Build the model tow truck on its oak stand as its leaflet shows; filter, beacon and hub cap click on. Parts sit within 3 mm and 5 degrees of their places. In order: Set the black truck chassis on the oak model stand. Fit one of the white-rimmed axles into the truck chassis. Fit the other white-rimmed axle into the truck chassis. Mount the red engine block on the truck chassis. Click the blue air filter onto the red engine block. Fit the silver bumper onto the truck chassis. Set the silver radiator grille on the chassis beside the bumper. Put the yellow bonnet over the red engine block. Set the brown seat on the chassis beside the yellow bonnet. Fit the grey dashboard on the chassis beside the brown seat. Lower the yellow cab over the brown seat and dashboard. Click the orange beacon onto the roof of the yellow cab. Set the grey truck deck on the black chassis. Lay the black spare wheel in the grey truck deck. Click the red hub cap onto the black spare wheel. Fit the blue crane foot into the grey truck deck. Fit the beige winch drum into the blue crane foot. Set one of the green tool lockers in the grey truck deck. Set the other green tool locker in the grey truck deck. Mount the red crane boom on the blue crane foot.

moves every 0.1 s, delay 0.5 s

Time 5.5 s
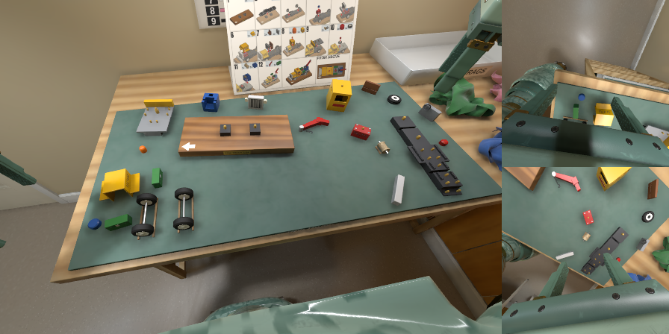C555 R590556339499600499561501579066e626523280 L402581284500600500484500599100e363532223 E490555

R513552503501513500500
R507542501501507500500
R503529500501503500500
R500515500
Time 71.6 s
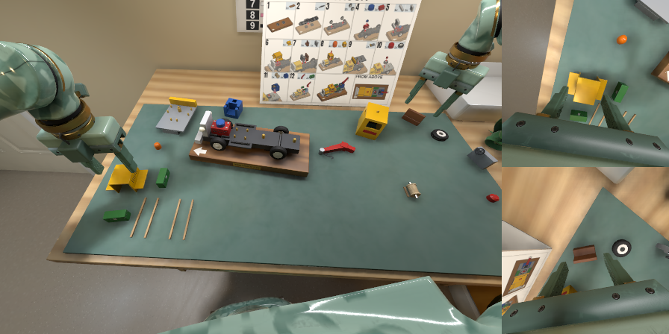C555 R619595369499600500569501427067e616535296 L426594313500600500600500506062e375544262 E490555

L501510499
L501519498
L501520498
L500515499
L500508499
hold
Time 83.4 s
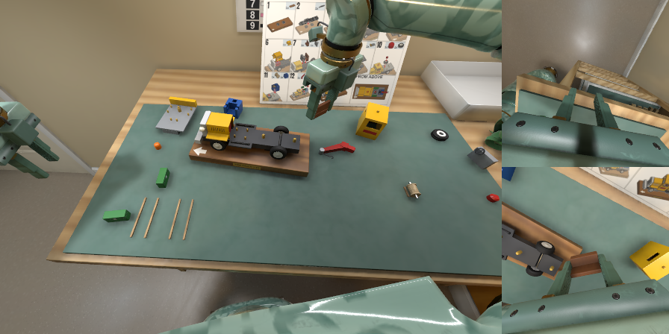C555 R537584349500600500579500561048e599527308 L390592313499600500495500600034e367532245 E490555

R462505491500480501500
R477508494500488501500
R490505497500495501500
hold
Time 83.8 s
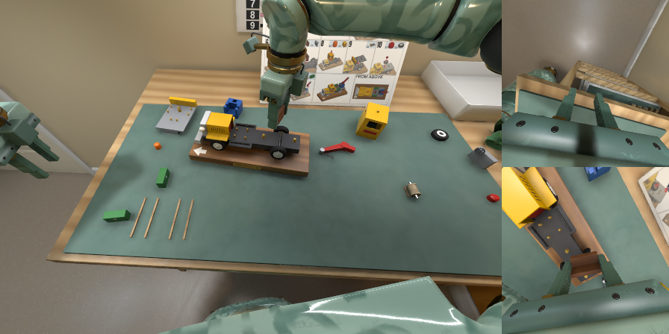C555 R512584343501600499543501590048e581525316 L390592313499600500495500600034e367532245 E490555

hold
R500500500
hold
R501502500
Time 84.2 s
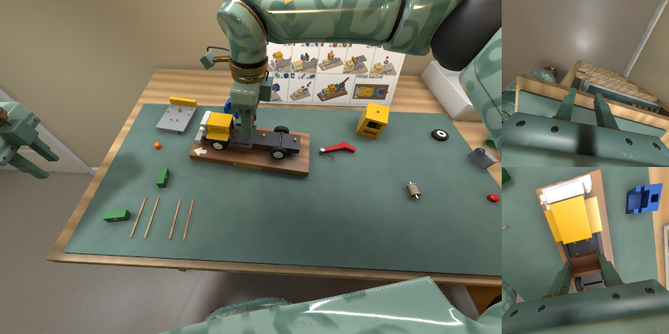C555 R498587339501600499518501598048e567525318 L390592313499600500495500600034e367532245 E490555

R502503500500500499500
R502504500
R501504500
R500504499
R500504499
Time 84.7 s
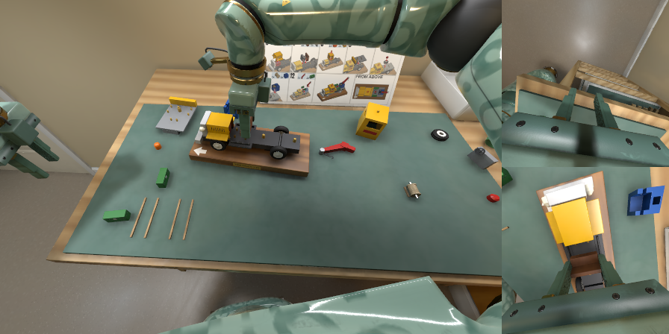C555 R498587339501600499518501598048e566526319 L390592313499600500495500600034e367532245 E490555

R500504499
R500504499
R500504499
R500504500
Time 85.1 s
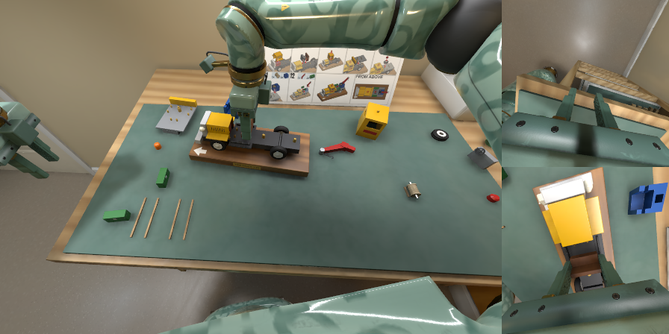C555 R498589339502600499518501598048e566527319 L390592313499600500495500600034e367532245 E490555

hold
hold
hold
R501500499500500500515
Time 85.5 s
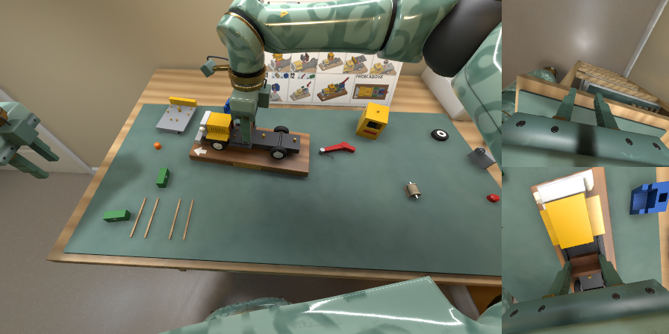C555 R498591339501600499518501598048e566528319 L390592313499600500495500600034e367532245 E490555

R501500499500500500510
hold
R500500500
R500492500
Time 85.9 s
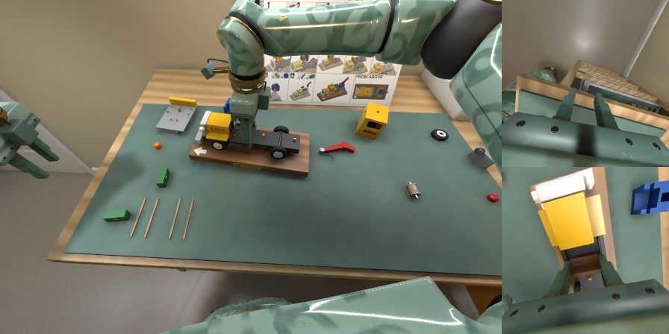C555 R498592339501600499518501598048e566528319 L390592313499600500495500600034e367532245 E490555

R500478500
R506462499500503500500
R516450498500508500500
R531454497500516500500
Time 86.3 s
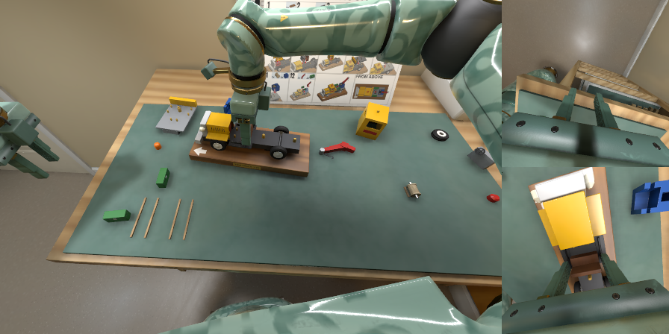C555 R498592339501600499518501598058e566528319 L390592313499600500495500600034e367532245 E490555

R548470496501526500500
R561486495500532500509
R566495495500535500500
R566498495500535499500
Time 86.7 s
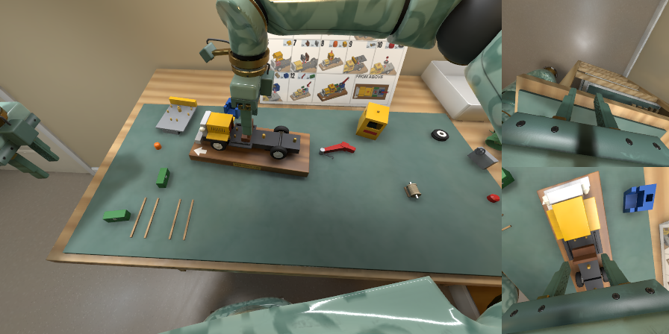C555 R500580339501600499521501598058e567523318 L390592313499600500495500600034e367532245 E490555

R566500494500535499500
R566500494500536499500
R567500495499536500500
R567500495500535500500
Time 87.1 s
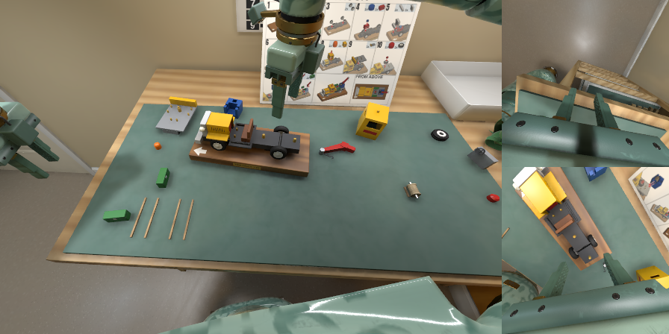C555 R521569338500600500557500582067e585516313 L390592313499600500495500600034e367532245 E490555

R567501494500535499500
R567501494500536499500
R567500494499536499500
R566500494499535499500
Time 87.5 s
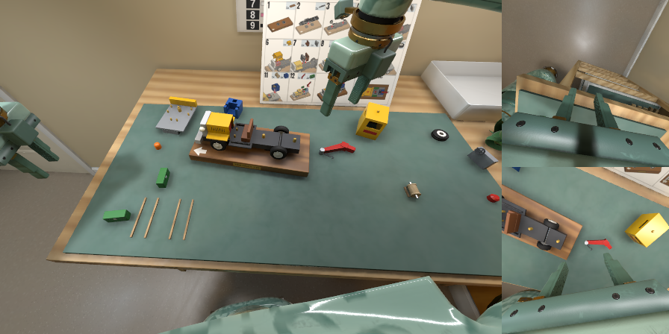C555 R548569336500600500590499543067e608520301 L390592313499600500495500600034e367532245 E490555

R566501495500535499500
R567503494500536499500
R567504494500536499500
R567505494500535499500
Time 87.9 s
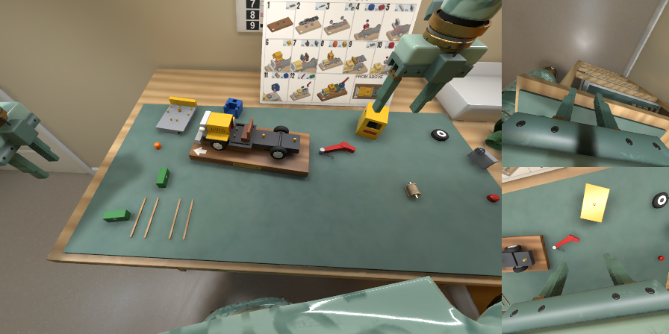C555 R576569334500600500600500493067e624525285 L390592313499600500495500600034e367532245 E490555

R566508494499535500500
R565512494499535500500
R564518494500534499500
R554528495500528498500
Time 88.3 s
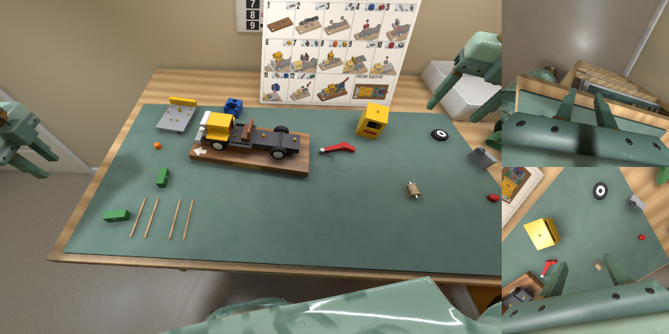C555 R604569333499600500583501444067e632531270 L390592313499600500495500600034e367532245 E490555

R536540496500519498500
R520542498500511499500
R509535498
R503523499
